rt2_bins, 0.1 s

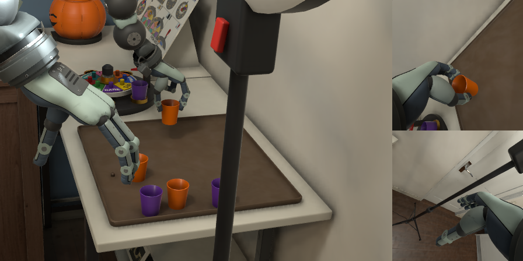R 425 -366 357, 0 0 -100, 100 0 0, 81, tips 13 -10 103, 18 89 104, 3 90 105, -11 90 102. L 433 375 100, 0 -1 -100, -86 -51 0, 35, tips 13 -15 104, 20 -63 105, 5 -63 105, -8 -36 47. Base. Camera 583 -973 707, -6 90 -44, 99 9 6

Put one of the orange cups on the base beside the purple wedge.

0 128 128 128 128 128 128 0 128 128 128 128 128 128 128 128 128 128 128 128 118 143 129 128 128 128 191 128 128 128 128 128 128 128 128 128 128 128 128 128 128 128
